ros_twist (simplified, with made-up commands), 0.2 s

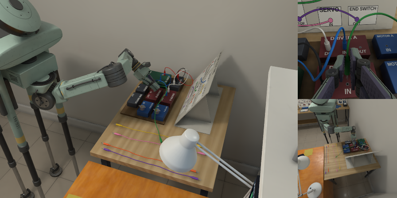R 543 498 92, 78 8 -62, 12 -99 2, 9. Base. Camera 1243 -664 1059, -43 66 -61, 84 54 0

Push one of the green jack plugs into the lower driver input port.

twist: {linear: {x: 0.000, y: 0.000, z: 0.000}, angular: {x: 0.00, y: 0.00, z: 0.00}}
gripper: {position: 0.000}
cmd_vel: {linear: {x: 0.000, y: 0.000}, angular: {z: 0.00}}
